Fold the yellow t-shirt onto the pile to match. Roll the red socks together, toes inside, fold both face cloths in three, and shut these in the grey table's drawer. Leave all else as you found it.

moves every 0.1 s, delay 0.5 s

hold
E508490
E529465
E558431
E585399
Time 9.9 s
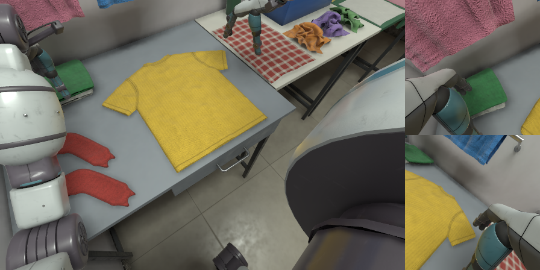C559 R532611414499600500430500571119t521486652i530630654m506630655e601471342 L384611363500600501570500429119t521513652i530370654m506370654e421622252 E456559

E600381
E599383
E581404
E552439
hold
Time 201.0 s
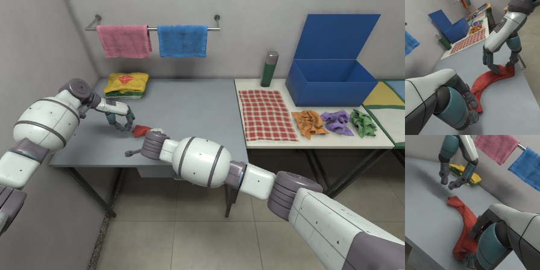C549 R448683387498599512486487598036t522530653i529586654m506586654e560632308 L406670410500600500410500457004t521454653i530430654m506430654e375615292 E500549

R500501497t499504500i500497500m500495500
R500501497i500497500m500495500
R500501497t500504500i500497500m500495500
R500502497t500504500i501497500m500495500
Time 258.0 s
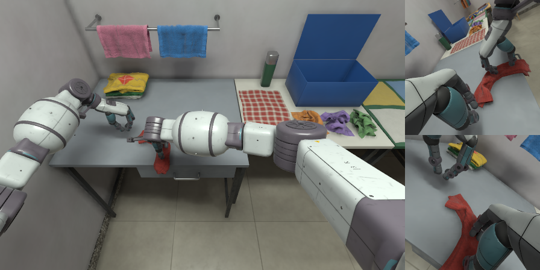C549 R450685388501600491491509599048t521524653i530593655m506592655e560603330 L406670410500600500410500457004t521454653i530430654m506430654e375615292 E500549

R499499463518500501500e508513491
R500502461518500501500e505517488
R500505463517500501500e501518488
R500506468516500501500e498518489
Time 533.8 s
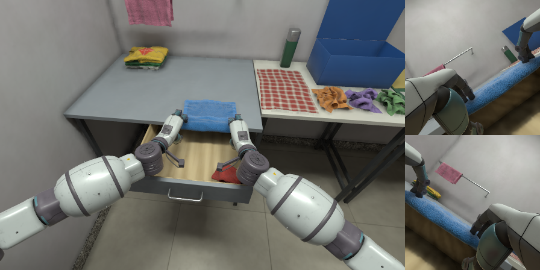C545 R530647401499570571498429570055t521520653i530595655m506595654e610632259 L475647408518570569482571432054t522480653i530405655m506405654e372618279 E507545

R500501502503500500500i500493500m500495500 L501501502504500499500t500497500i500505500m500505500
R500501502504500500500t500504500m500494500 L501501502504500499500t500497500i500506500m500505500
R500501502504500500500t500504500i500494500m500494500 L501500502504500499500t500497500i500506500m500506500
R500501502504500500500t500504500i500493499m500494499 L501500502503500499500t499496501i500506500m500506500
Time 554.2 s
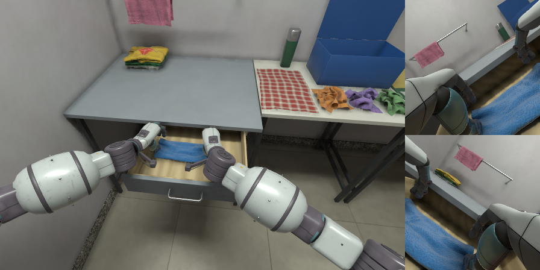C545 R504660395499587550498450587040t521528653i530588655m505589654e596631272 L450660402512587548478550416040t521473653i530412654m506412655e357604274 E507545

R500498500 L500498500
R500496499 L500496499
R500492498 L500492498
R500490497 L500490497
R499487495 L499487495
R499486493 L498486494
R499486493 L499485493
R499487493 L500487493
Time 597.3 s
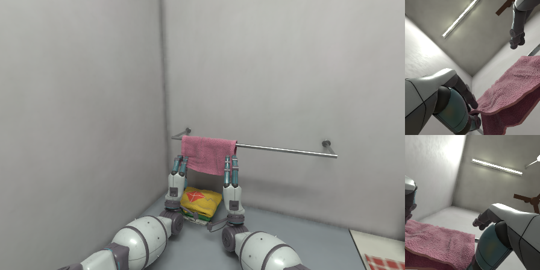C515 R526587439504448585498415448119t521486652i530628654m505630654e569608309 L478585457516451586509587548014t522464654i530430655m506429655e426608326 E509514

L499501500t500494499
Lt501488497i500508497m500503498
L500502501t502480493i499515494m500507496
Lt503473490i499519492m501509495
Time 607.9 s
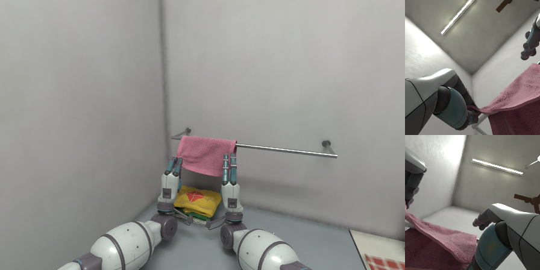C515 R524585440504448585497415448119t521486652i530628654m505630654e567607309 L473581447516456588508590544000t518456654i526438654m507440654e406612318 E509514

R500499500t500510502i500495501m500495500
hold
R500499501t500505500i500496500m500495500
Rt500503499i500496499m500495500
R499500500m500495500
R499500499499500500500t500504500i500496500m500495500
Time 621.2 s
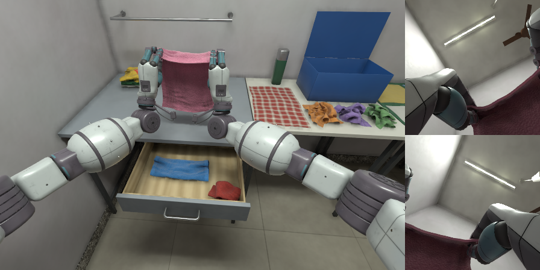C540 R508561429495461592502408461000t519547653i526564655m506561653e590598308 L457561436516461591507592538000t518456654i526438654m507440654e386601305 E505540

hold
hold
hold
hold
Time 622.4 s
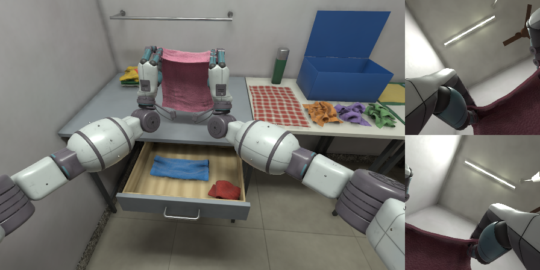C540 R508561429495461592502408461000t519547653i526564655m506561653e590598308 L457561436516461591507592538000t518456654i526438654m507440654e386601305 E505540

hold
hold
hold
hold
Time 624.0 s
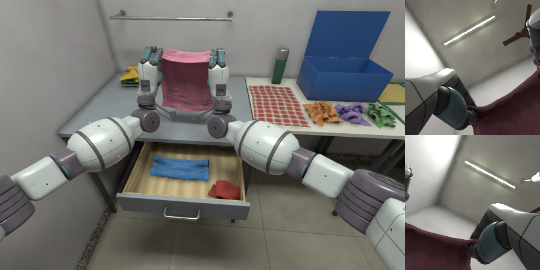C540 R508561429495461592502408461000t519547653i526564655m506561653e590598308 L457561436516461591507592538000t518456654i526438654m507440654e386601305 E505540

hold
hold
hold
hold
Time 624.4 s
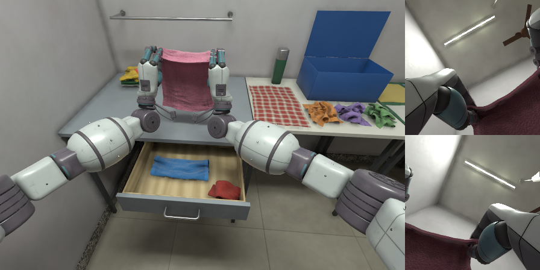C540 R508561429495461592502408461000t519547653i526564655m506561653e590598308 L457561436516461591507592538000t518456654i526438654m507440654e386601305 E505540

hold
hold
hold
hold
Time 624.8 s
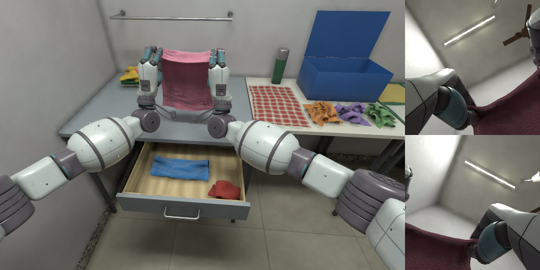C540 R508561429495461592502408461000t519547653i526564655m506561653e590598308 L457561436516461591507592538000t518456654i526438654m507440654e386601305 E505540

hold
hold
hold
hold
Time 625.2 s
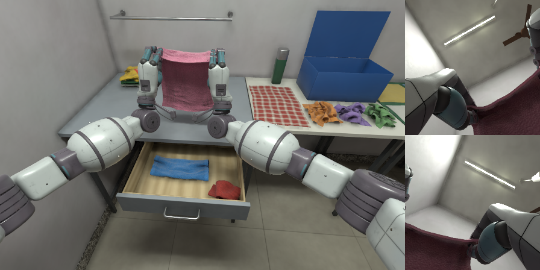C540 R508561429495461592502408461000t519547653i526564655m506561653e590598308 L457561436516461591507592538000t518456654i526438654m507440654e386601305 E505540

R503501501 L503501501
R507501503 L506501502
R510502505499500500500 L509502504499501500500
R512503506 L511503505
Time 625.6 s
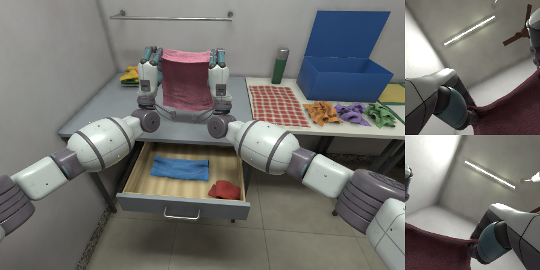C540 R508561429495461592502408461000t519547653i526564655m506561653e590598308 L457561436516461591507592538000t518456654i526438654m507440654e386601305 E505540

R514504507499500500500 L513504505499501500500
R517504508499500500500 L515504505
R520504509 L517504506499501500500
R522505510498500500500e509495499 L519505507498501501500
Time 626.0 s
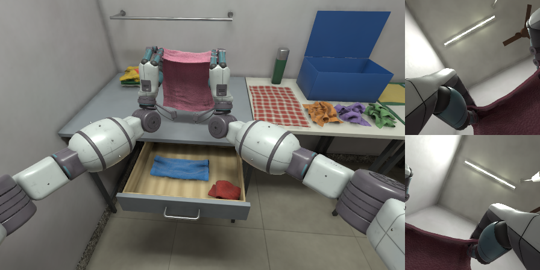C540 R509561429495461592502408461000t519547653i526564655m506561653e590598308 L458561437516461591507592538000t518456654i526438654m507440654e387601305 E505540

R522506510e509494499 L520505508498501501500
R521505510498500500500 L520505508
R520505510 L518505507499501500500
R519504509 L516505506499502500500e512498507
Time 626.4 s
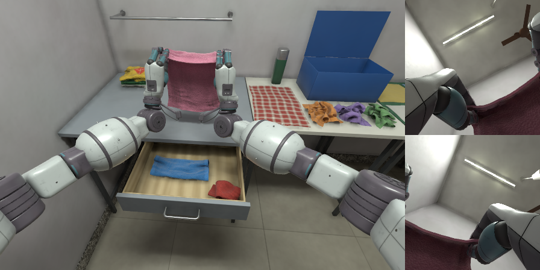C540 R515562432495462592502408462000t519547653i526564655m506561653e592598307 L463562439517462591507593537000t518456654i526438654m507440654e391602307 E505540

R516503507499500500500 L513504506
R513503506 L511503505499501500500
R510502505499500500500 L510503503
R508502504498500500500 L507502503498500501500
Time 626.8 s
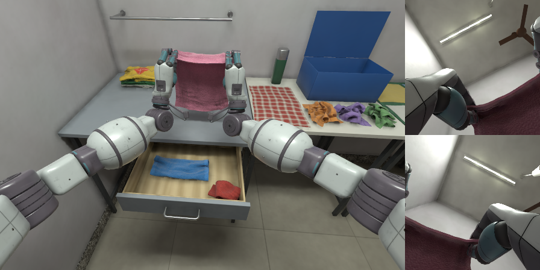C540 R523565436495464593502407464000t519547653i526564655m506561653e595596307 L471565442519464591507593535000t518456654i526438654m507440654e397602310 E505540

R505502503495500500500 L504501503496501501500
R502502503493499499500 L501501502493501502500
R500501502491498499500 L499501502491502502500
R500501502491497499500e515493496 L498501503490503502500
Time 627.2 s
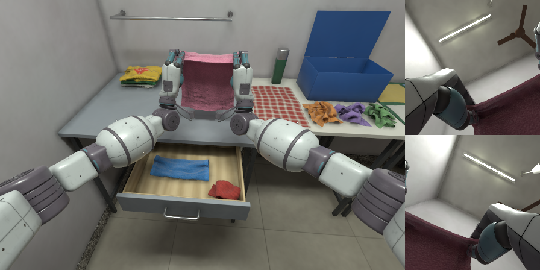C540 R530566439495465594502406465000t519547653i526564655m506561653e597596306 L477566444521465591508594534000t518456654i526438654m507440654e402602313 E505540

R499501503490495499500 L498501504491504502500
R501501505491494499500 L498502504491505503500
R501502505490493499500 L499502505491506503500
R500502505490492499500 L499501506491507503500e484486500
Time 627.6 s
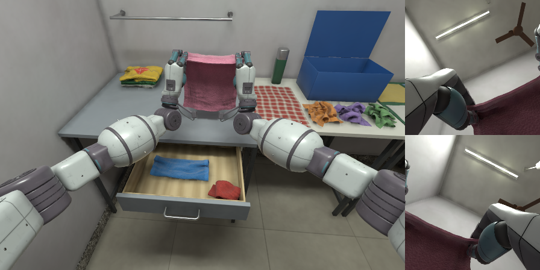C540 R532567441494470595502404470000t519547653i526564655m506561653e599596305 L479567445522470593507595529000t518456654i526438654m507440654e402602313 E505540

R501501506491491498500 L498501506491508503500
R501501506491490498500 L498500506491508503500
R502501507491490498500 L499502507491509504500
R501501507490489497500 L500501508491509504500
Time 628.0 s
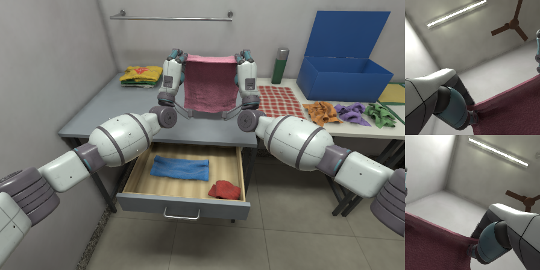C540 R532568443488483598502401483000t519547653i526564655m506561653e605593303 L479568447527483595505599516000t518456654i526438654m507440654e396601311 E505540

R500501508491488497500 L499501508491509505500
R501501508491488497500e510475503 L499501507491510505500
R500501508491489496500 L499501508492510505500
R501500509491489496500 L499501508492510505500
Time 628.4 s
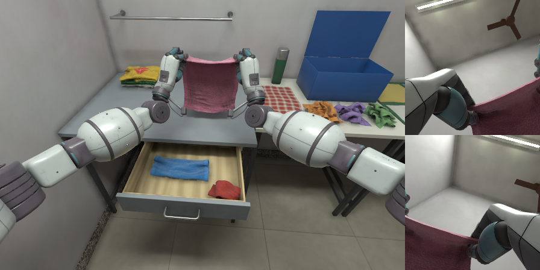C540 R531569445476495597501400496000t519547653i526564655m506561654e611588302 L479569449537496593502600504000t518456654i526438654m507440654e391595311 E505540

R501502508491489495500 L499502508492509505500
R501501508491489495500 L499501508492509505500
R501500508492490495500 L499501508492508506500
R501500508492491495500 L499500507492508507500
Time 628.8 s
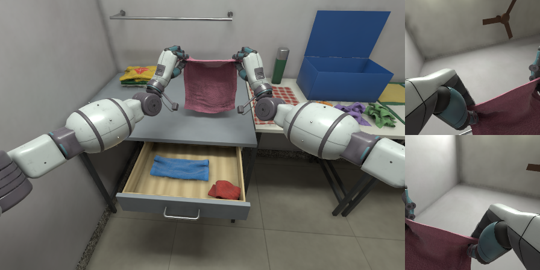C540 R530571448461508592497400508000t519547653i526564655m506561654e615581303 L479570452549509587495600492000t518456654i526438654m507440654e386587312 E505540

R500501507492492494500 L499501507492507507500
R500500506492492494500 L499501506492506506500
R500501506492493494500 L500501505493505507500
R499501505492495494500 L499501505493505507500
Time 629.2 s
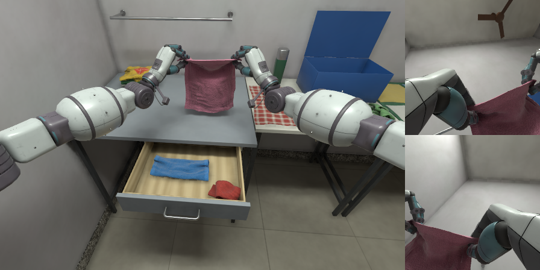C540 R530572451449521583489402518000t519547653i526564655m506562654e617570305 L480572455559521578488598483000t518456654i526438654m507440654e384577315 E505540

R498501504492496494500 L499501505493504507500
R499501504492497494500 L499501504493502507500
R500500504493499493500 L500500503493501507500
R500501502493501493500 L500500502493499507500
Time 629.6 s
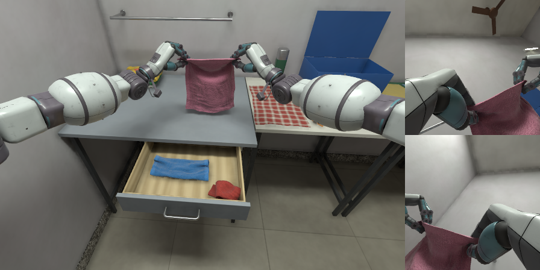C540 R530573453442534574479406526000t519547653i526564655m506562654e615558308 L480573457564534569477594475000t518456654i526438654m507440654e384564319 E505540

R499501500493503493500 L499500501493497507500
R499501499492506494500 L499501499493495507500
R498500498492509494500 L499501498493492507500
R497502497492511495500 L499501498493491506500
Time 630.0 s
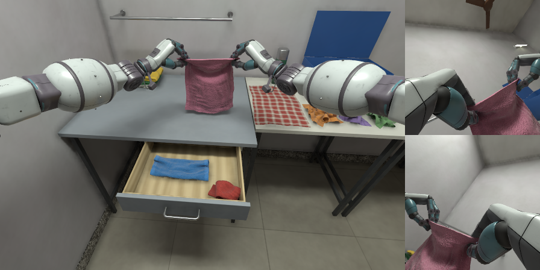C540 R529574455440546566470411534000t519547653i526564655m506562654e612548311 L480574459564546562467589468000t518457654i526438654m507440654e386553321 E505540

R493504496494509496500 L500501497494492505500
R495503497496507497500 L500501498496493503500
R499501497497506497500 L501502498497494503500
R501501498497506498500 L500503498497495502500
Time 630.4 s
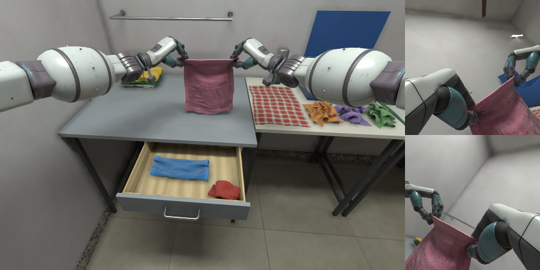C540 R529575455449558563464419546000t519547653i526564655m506562654e614542310 L479575459556558559460581457000t518457654i526438654m507440654e384545321 E505540

R501500498497507498500e488554495 L500500498497494502500
R500501497495511498500 L500501496496491503500
R500503495493516497500e476553498 L498502495494487504500
R499501495492518497500e475538502 L497501495492485504500
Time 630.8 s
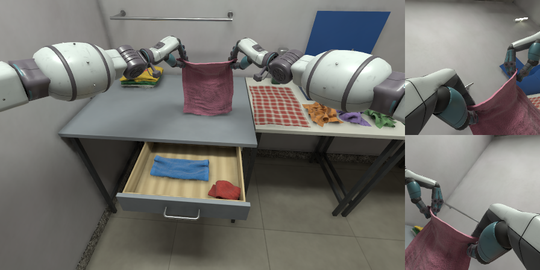C540 R527576454459565564465424555000t519547653i526564655m506562654e616554308 L479576458546565560460576448000t518457654i526438654m507440654e382548319 E505540

R499501495492518497500 L497501496492485504500
R498499496492517497500 L499500496492486504500
R499501497491516497500 L498502497492487504500
R499501498491513497500 L498502498492489504500
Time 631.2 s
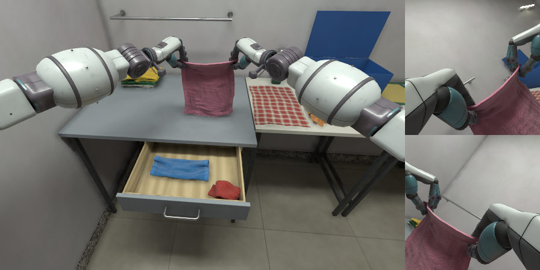C540 R529577453470571563470430565000t519547653i526564655m506562654e610580306 L478577457537571560463570439000t518457654i526438654m507440654e382565317 E505540

R499502499491510498500 L498502499491491503500
R500502500491507498500 L498502501491493503500
R500502501491505499500 L498501502491496503500
R501501501494503499500 L498500502
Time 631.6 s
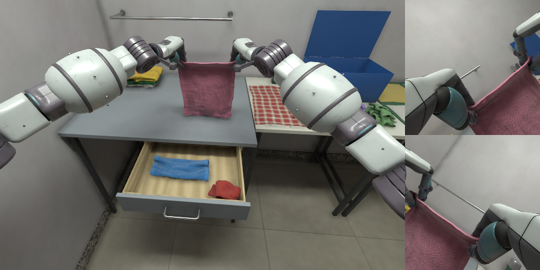C540 R529578451485579560483438577000t520548653i526564655m506562654e604586307 L477577455523578558472562427000t518457654i526439654m507440654e385569318 E505540

hold
hold
hold
hold
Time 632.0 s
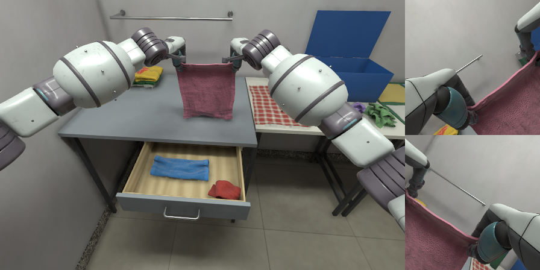C540 R529579450495586551494448585000t520548653i526564655m506562654e598584311 L476579454513586550480552417000t518457654i526439654m507440654e389568321 E505540

hold
hold
hold
hold
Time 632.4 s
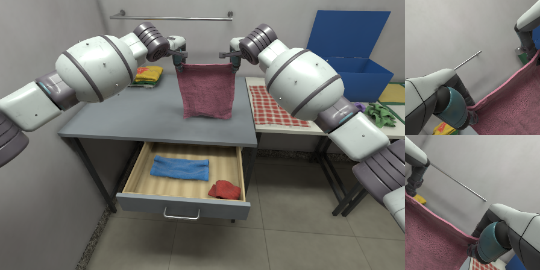C540 R529579450497588547496453588000t520548653i526564655m506562654e596582313 L476579454511588546480547414000t518457654i526439654m507440654e391566322 E505540

hold
hold
hold
hold
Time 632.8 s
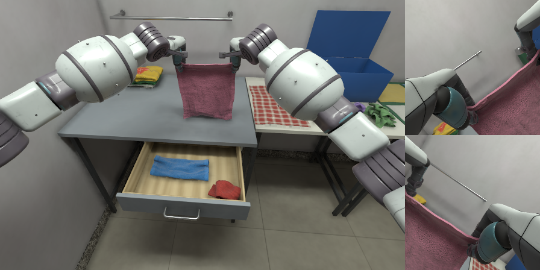C540 R529579450497588547496453588000t520548653i526564655m506562654e596582313 L476579454511588546480547414000t518457654i526439654m507440654e391566322 E505540

hold
hold
hold
hold
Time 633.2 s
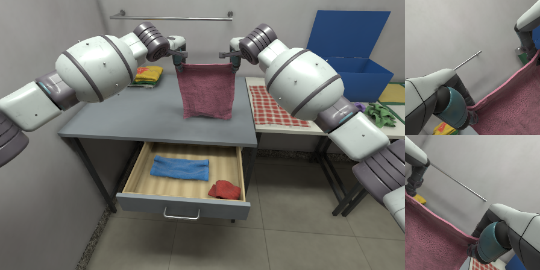C540 R529579450497588547496453588000t520548653i526564655m506562654e596582313 L476579454511588546480547414000t518457654i526439654m507440654e391566322 E505540

hold
R500500496 L498501497
R500501493 L498501493
R499501490 L498500490
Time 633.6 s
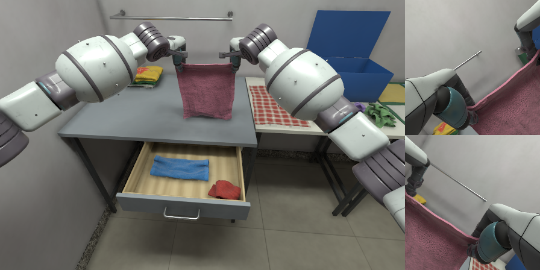C540 R529579450497588547496453588000t520548653i526564655m506562654e596582313 L476579454511588546480547414000t518457654i526439654m507440654e391566322 E505540

R499500490 L498499489
R499500489 L498501489
R499501489 L499502489
R499502489 L499502489499500500500
R499501488e509500495 L499501488
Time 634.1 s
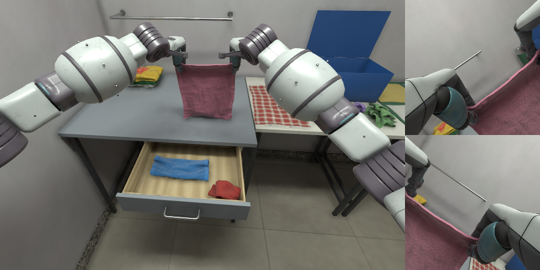C540 R529579448497588547496453588000t520548653i526564655m506562654e596583312 L476579453511588546480547414000t518457654i526439654m507440654e390566321 E505540

R498502487 L499500488
R498502487 L499501487
R498504487 L499503487
R498504487 L499506487
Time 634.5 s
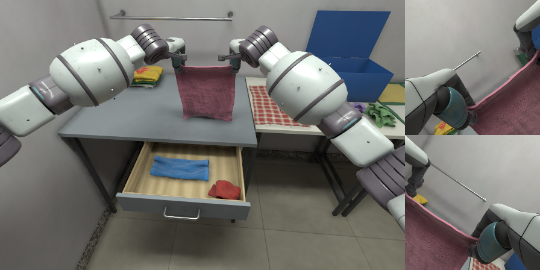C540 R528579444498588547496453588000t520548653i526564655m506562654e598585311 L476579449511588546480547414000t518457654i526439654m507440654e387567319 E505540

R498508487 L499509487
R499512487 L499512487
R499517487 L499515487e492507493
R499519487 L499519487e491507492
